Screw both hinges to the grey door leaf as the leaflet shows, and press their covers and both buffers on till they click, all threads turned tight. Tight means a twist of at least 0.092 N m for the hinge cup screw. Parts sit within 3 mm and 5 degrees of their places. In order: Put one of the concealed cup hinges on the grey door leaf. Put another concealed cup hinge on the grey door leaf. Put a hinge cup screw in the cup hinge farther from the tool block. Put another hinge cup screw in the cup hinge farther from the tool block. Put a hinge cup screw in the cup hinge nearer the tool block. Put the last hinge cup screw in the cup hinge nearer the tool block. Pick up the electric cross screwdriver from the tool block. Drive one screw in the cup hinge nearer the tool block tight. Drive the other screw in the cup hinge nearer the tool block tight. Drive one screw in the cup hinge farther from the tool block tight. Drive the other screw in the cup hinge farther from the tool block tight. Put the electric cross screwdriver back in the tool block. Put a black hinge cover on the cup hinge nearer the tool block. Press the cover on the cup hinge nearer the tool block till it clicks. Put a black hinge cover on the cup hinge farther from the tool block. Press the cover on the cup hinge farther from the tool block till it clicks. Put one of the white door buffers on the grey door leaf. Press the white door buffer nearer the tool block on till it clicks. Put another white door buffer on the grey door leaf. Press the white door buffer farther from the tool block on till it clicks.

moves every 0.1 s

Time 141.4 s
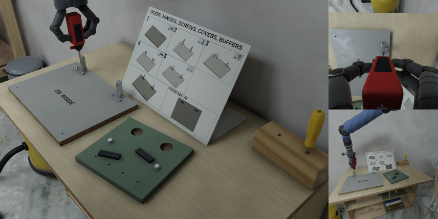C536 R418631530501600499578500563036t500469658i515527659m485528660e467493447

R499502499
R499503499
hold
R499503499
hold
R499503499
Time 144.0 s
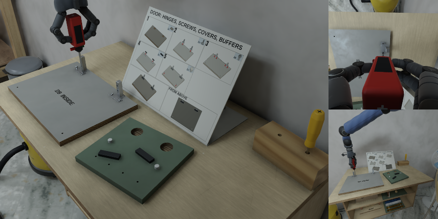C536 R418633531501600499578500563036t500469657i515527659m485528660e467495447

R499502498
hold
R499502499
hold
R499502499
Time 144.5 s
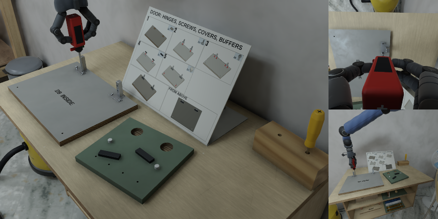C536 R418633531500600499578501563036t500469657i515527659m485527659e467495447

hold
R499502498
hold
R499502499
hold
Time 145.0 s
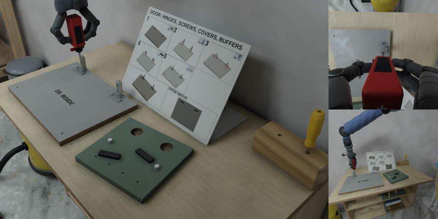C536 R418633531500600499578501563036t500469657i515527659m485527659e467495447

R499502499
hold
hold
R499502499
hold
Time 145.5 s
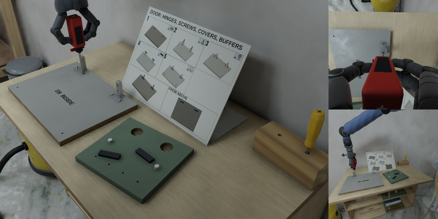C536 R418634531500600499578501563036t500469657i515527659m485528659e467495447

hold
hold
hold
hold
hold
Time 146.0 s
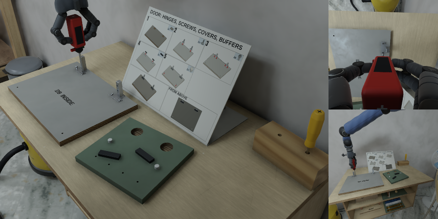C536 R418634531500600499577501564036t500469657i515527659m485528659e467495447

hold
hold
hold
hold
hold
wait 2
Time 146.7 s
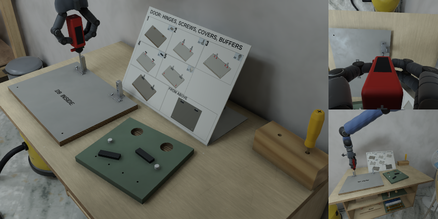C536 R418634531500600499576501564036t500469658i515527659m485528659e467495447

R499501499500501500500
R499499499500500500500
R499499499501498499500
R499498499501495499500
R499495499500496500500
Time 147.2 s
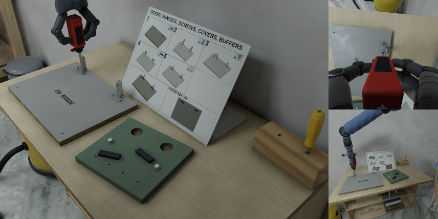C536 R418634531500600499572500569036t500469658i515527660m485528660e467494447

R499490499
R499484499500502499500
R498481500500503499500
R495483503500504500500
R491487508500504500500
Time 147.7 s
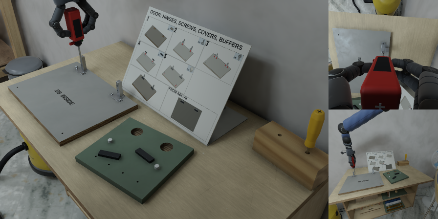C536 R417627532500600499575501566036t500469658i515527660m485527659e467490447

R485493515
R480497520
R483500516
R490501508
R497501502
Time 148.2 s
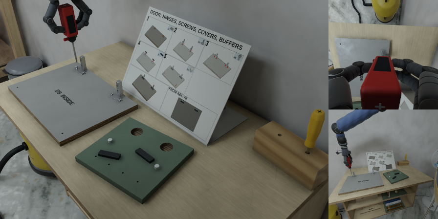C536 R410627539501600498576501565036t500469658i515527660m485527659e456493450

hold
R499498499
hold
hold
hold
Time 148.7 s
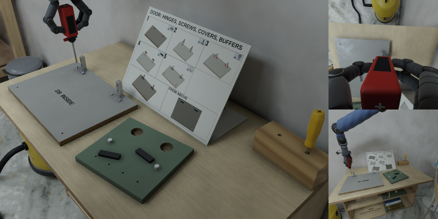C536 R410627539501600498576501565036t500469658i515527660m485527659e456493450

hold
R499498499
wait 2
R499500499500501501500
R498503500500501502500
R499505500
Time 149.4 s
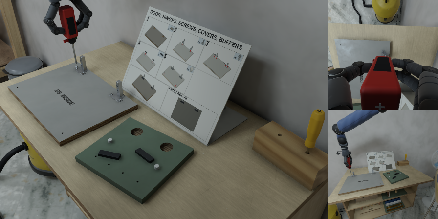C536 R410629539499600498576502564036t500469658i515527660m485527659e457495450

R499505499
R498504499
R498503499
hold
hold
hold
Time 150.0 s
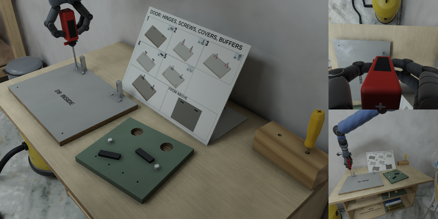C536 R410631539499600498576502564036t500469658i515527660m485527659e457497450

R499500499
R499501499
R499502499
R499503499
hold
R499503498
